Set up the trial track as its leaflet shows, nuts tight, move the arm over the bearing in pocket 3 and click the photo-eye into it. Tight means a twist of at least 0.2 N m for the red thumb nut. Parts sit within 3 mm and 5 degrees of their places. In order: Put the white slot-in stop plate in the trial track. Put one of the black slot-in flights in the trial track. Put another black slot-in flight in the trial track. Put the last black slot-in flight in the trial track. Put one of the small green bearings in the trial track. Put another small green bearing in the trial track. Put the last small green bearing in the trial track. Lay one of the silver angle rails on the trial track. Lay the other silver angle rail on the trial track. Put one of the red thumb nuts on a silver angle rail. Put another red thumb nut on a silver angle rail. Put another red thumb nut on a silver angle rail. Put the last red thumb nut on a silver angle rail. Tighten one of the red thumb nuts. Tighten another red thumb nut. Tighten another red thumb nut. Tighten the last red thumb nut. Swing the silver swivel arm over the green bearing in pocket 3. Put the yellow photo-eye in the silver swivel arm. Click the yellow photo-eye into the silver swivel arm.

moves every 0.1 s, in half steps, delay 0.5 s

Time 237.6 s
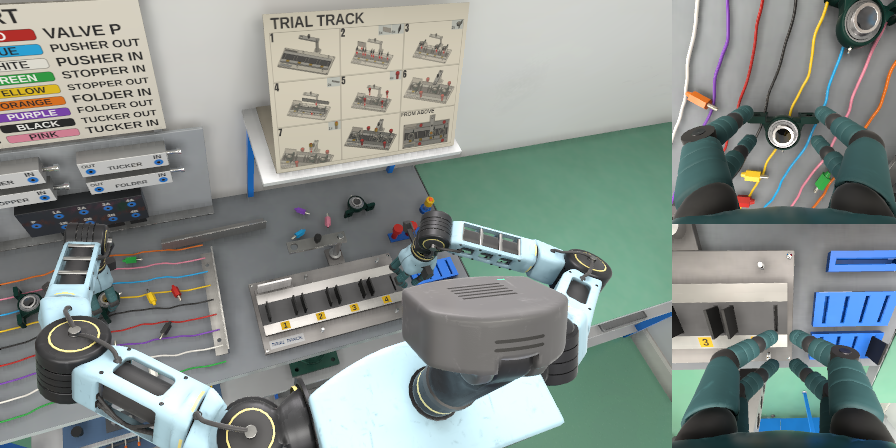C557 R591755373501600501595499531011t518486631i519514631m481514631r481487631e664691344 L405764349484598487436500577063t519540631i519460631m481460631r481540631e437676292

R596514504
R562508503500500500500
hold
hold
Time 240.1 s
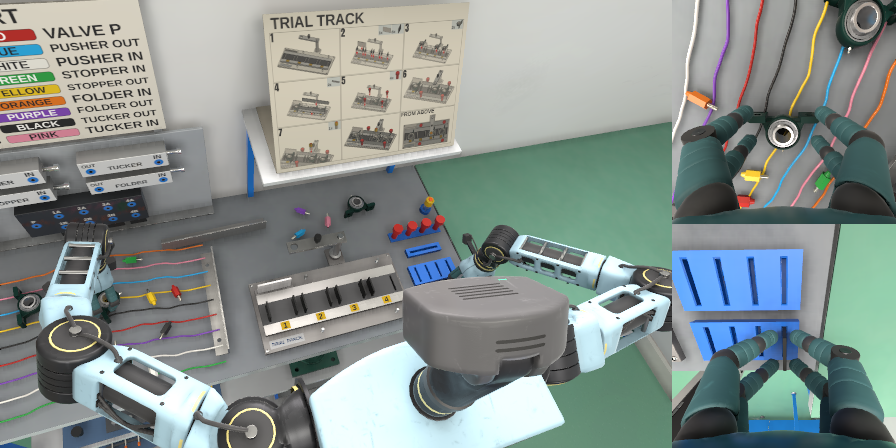C557 R628768375500600500595500531011t518486631i519514631m481514631r481487631e676674329 L405764349484598487436500577063t519540631i519460631m481460631r481540631e437676292

Rt500505500i500495500m500495500r500504500
Rt500505500i500495500m500495500r500504500
Rt500501499i500498499m500498499r500501500
Rt500511494i500483491m500483491r500516492
Rt500521487i500469479m500469478r500530480
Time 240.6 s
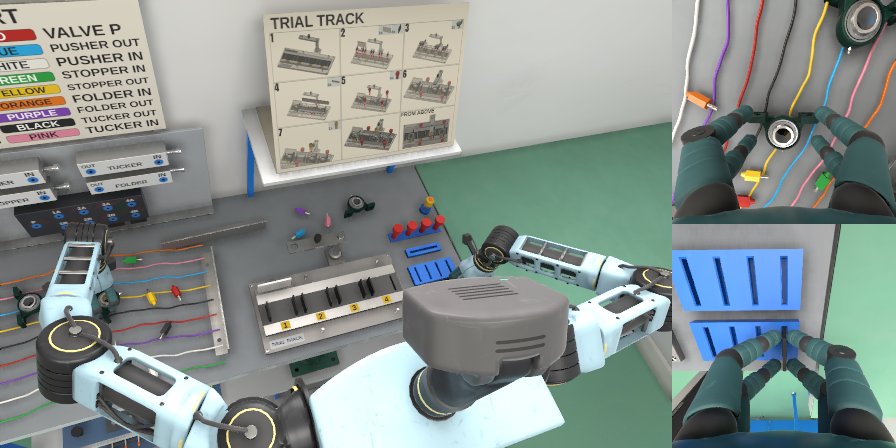C557 R628768375500600500595500531002t518491631i519510631m481509631r481490631e676674329 L405764350484598487436500577063t519540631i519460631m481460631r481540631e437676292

Rt500527482i500462470m500462469r500537470
Rm500463470r500536471
R499492498t500525483r500536472
R499478498
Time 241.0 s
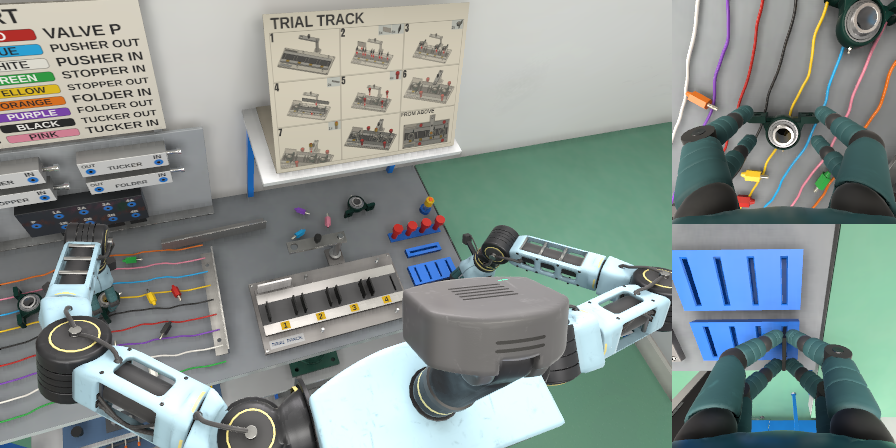C557 R628768375500600500595500531000t518493631i519508631m481507631r481492631e676674329 L405764350484598487436500577063t519540631i519460631m481460631r481540631e437676292

R485466499
R458462499
R424468500
R397480501
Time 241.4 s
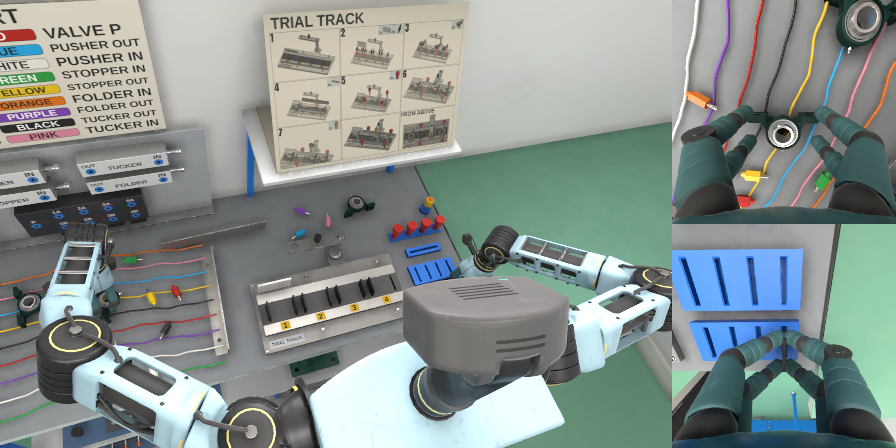C557 R628767375500600500595500531000t518494630i519507630m481506630r481493630e676674329 L405764350484598487436500577063t519540631i519460631m481460631r481540631e437676292

R378490501
R368496502
R368498502e430588570
R368498502
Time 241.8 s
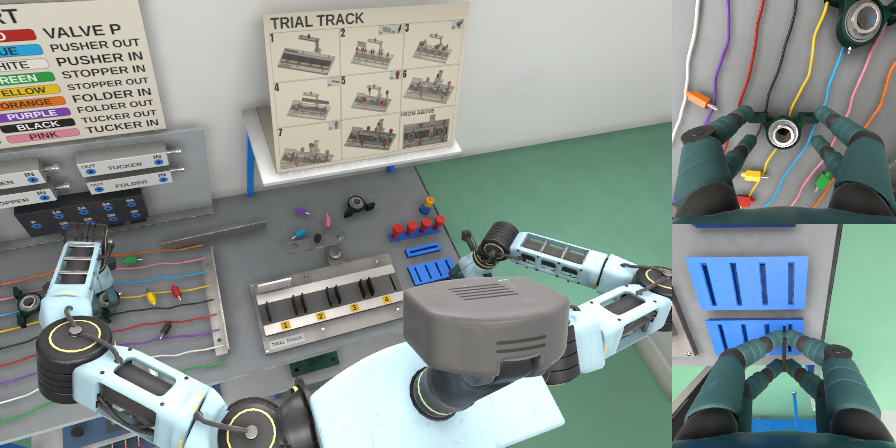C557 R620762375500600500595500531000t518494630i519507630m481506630r481493630e675675330 L405764349484598487436500577063t519540631i519460631m481460631r481540631e437676292

R380500500
R398498498
R426498499
hold
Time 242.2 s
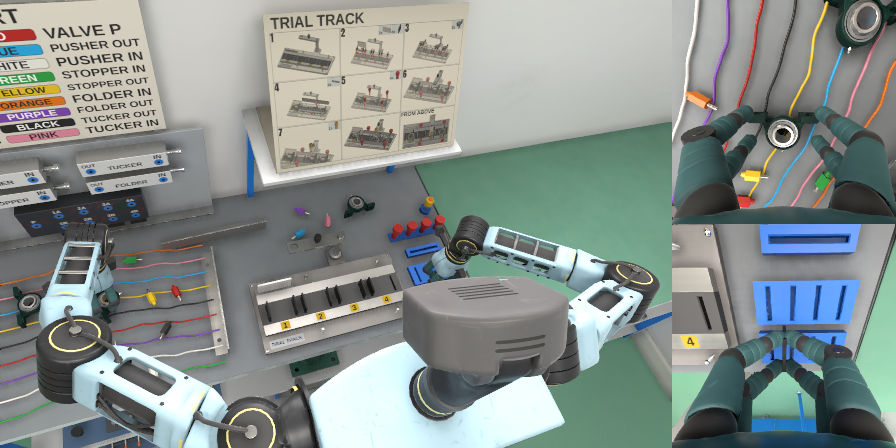C557 R602761376500600500595500531000t518494630i519507630m481506630r481493630e668689340 L405764350484598487436500577063t519540631i519460631m481460631r481540631e437676292

hold
hold
R501500497
hold
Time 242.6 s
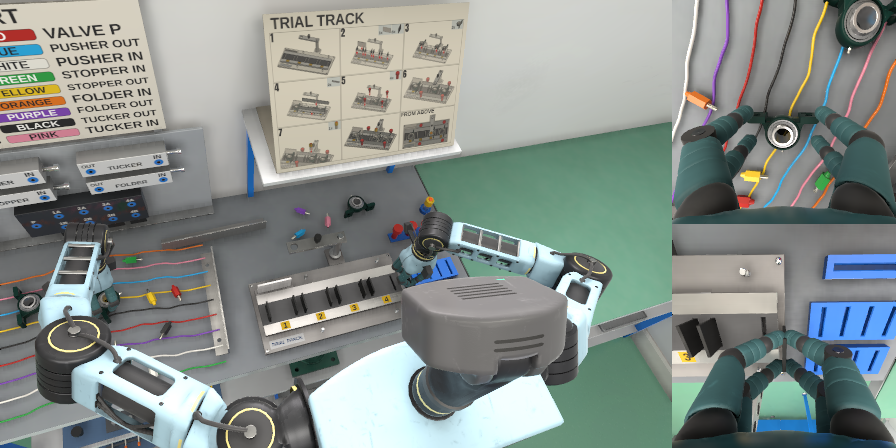C557 R584761376500600500595500531000t518494630i519507630m481506630r481493630e656698348 L405764350484598487436500577063t519540631i519460631m481460631r481540631e437676292

Rt500524484i500463470
hold
hold
R504500499
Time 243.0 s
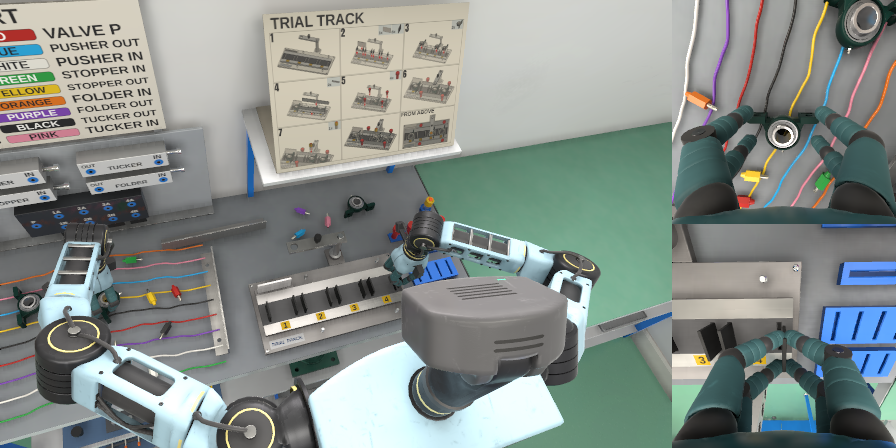C557 R582761376500600500595500531000t518494630i519507630m481506630r481493630e654699349 L405764349484598487436500577063t519540631i519460631m481460631r481540631e437676292

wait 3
R493504498500498500500
R489506497501496497500
R489510497
R493510498
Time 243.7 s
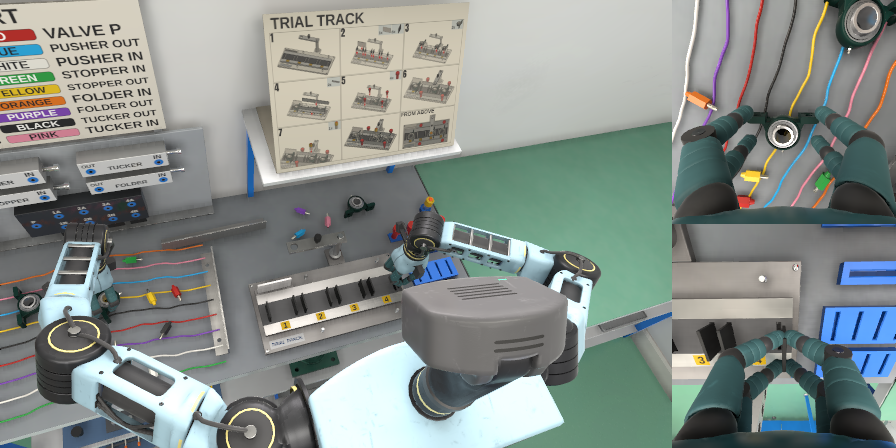C557 R583762376500600500595500531000t518494630i519507630m481506630r481493630e654699349 L405764349484598487436500577063t519540631i519460631m481460631r481540631e437676292

R497512497
R501512497
R501514497
R501514497
R502514499
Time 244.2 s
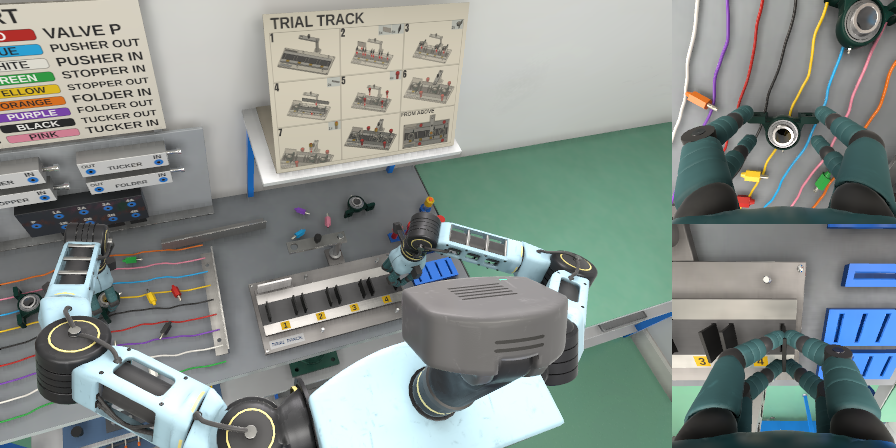C557 R581763376501600500595499533000t518494630i519507630m481506630r481493630e653701350 L405764350484598487436500577063t519540631i519460631m481460631r481540631e437676292

hold
hold
hold
Rt500518489i500470479m500470479r500529480
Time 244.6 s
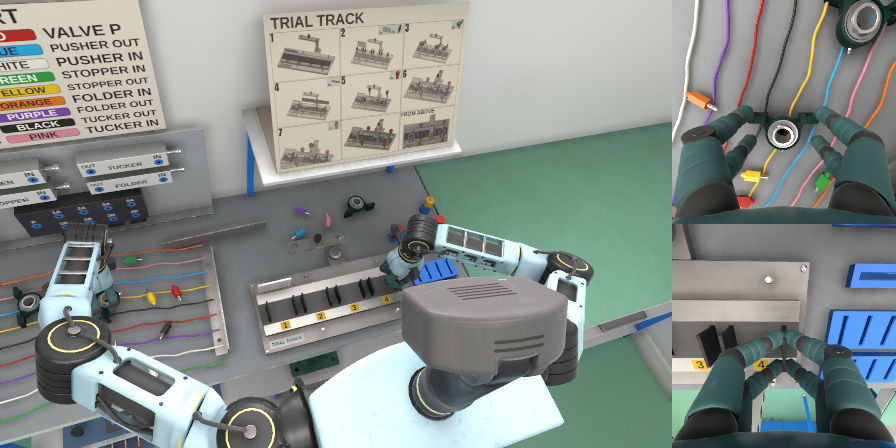C557 R581765375501600500594499533000t518494630i519507630m481506630r481493630e652702350 L405764349484598487436500577063t519540631i519460631m481460631r481540631e437676292

Rt500507497i500489495m500489495r500511495
Rt500499500i500501500m500501500r500499500
Rt500497500i500503500m500503500r500497500
Rt500496500i500504500m500504500r500496500
